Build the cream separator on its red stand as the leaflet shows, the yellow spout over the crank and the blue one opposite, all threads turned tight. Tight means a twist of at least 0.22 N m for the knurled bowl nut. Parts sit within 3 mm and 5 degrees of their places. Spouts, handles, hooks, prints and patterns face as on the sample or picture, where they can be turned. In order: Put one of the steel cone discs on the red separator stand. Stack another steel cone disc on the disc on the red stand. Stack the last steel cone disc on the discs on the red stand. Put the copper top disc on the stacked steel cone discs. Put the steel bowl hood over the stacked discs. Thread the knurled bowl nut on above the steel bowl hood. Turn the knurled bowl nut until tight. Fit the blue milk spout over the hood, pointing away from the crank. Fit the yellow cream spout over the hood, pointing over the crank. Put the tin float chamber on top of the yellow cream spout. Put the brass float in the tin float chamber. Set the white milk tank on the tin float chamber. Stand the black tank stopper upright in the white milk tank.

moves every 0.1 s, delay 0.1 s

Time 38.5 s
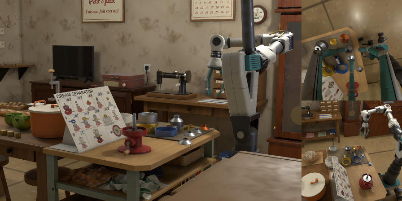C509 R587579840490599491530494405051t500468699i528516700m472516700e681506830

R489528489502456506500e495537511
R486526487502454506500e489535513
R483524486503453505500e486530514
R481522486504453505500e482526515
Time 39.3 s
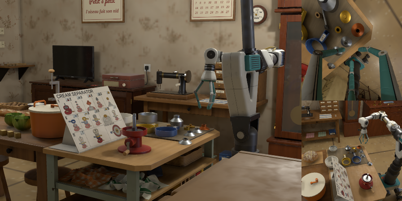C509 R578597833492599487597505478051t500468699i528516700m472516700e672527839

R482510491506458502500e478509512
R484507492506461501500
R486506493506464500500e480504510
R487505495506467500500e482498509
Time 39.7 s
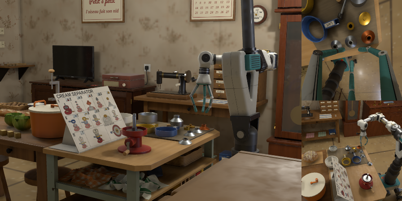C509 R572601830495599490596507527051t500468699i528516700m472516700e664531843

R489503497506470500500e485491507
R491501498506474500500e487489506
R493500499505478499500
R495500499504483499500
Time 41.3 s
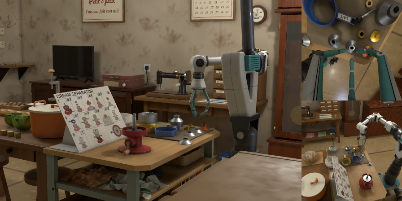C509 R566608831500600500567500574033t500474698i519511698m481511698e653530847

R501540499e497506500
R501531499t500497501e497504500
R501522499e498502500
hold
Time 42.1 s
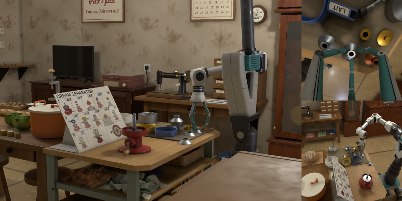C509 R567625831500600500567500574044t500472700i524514700m476514700e652532848

R500500499t500505500i495497500m505497500
Rt500505500
Rt500505500i495497500m505497500
Rt500505500i495497500m505497500
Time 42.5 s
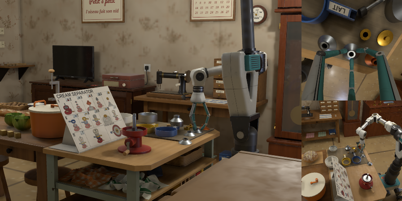C509 R567625831500600500567500574033t500477699i520511700m480511700e652532848

Rt500505500i495497500m505497500
Rt500501500i495497500m501500500
Rt500507498i491495497m510495497
Ri490495496m510494496
R500498498
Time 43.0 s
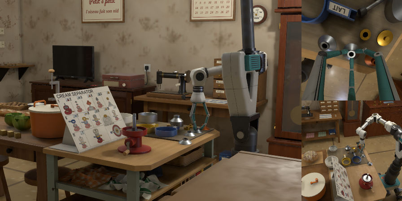C509 R567625831500600500567500574026t500480700i516509700m483510700e652532848

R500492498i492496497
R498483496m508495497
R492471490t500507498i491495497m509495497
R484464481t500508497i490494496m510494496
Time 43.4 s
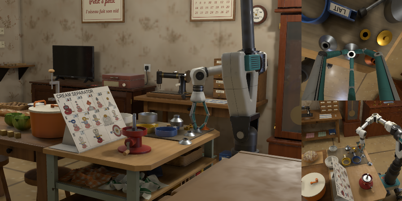C509 R567623831500600500567500574023t500481699i515508699m484509699e652532848

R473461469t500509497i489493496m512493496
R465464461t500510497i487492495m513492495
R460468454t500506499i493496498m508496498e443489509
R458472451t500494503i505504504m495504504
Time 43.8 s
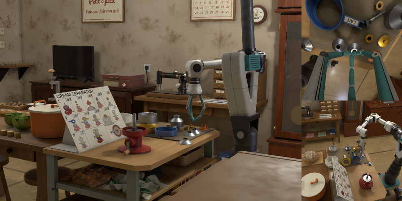C509 R559612823499600500567500574002t500490696i505502695m495503695e643530850

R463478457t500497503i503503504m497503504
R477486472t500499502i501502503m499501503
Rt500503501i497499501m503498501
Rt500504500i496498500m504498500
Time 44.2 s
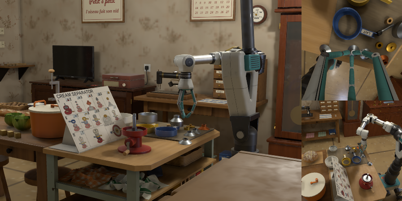C509 R547604809500600500567500574008t500488699i508505699m492505699e624526852

Rt500504500i496497500m504497500
Rt500501500i502501500m498501500
R503496501500502500500t500493501i508505500m492505500
R506492505500505500500t500488500i512507499m488508499
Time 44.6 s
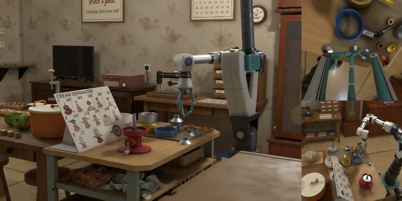C509 R546604808500600500567500574001t500492699i506503700m494503700e623526852

R512494512500511500500t500484500i515509500m485509500
R518501518500517500500t500484500i515509500m485509500
R523509522500522500500t500488500
R524513523500524500500
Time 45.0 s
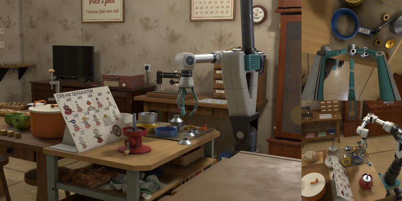C509 R550603812500600500574500567039t500474700i522513700m478513700e629526852

R524515523501525500500i502501500m498501500
R524515523501524500500
R522518522501522500500
R521521520500519500500
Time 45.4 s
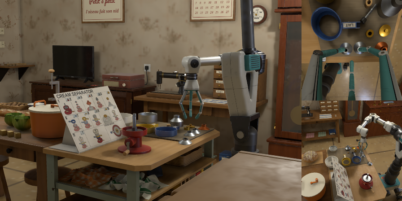C509 R557608820500600500590500543052t500467700i528516700m472516700e641529851

R515522514500514500500
R509519508
R504514503
R501508500
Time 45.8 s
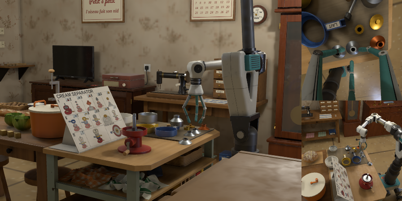C509 R563615826500600500596500526052t500467700i528516700m472516700e648531849

R500504499
hold
hold
hold
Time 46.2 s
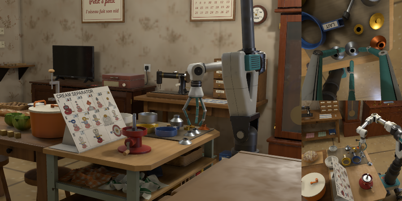C509 R563617826500600500597500526052t500467700i528516700m472516700e648531849

R501504499t500504500i497498500m503498500
R501510500t500506499i493496499m507496499
R501516501t500502500i498499500m502499500
R501517501t500505499i495497499m505497499
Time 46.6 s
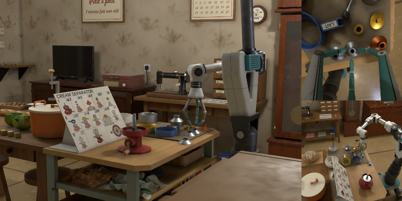C509 R563619826500600500597500526042t500472699i523513699m477514699e648532849

R501516500t500500501i501501500m499501500
R500512499t500499500
R500507499
Rt500499500
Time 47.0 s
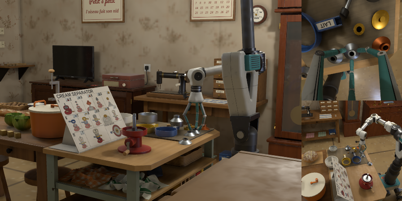C509 R563625827500600500597500526042t500472700i524514699m476514699e648533849

hold
hold
R500499498t500503500i499499501m501499501
Rt500505500i497498501m503498501
R500500498t500505500i496498500m504497500
